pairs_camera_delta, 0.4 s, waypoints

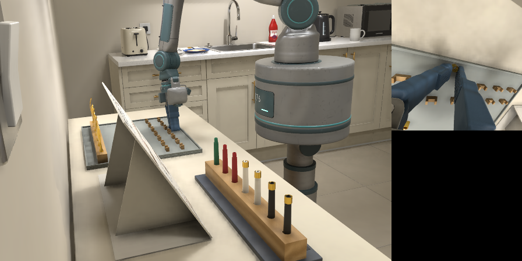R -78 -10 1454, 12 99 9, 28 5 -96, 12. Base. Camera 444, -4 -95 -30

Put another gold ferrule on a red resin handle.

position x=+0 y=-4 z=-2 rotation rx=+0.1 ry=+0.0 rz=+0.0 grip=-12 | base forward=+0 left=+0 turn_left=+0.0
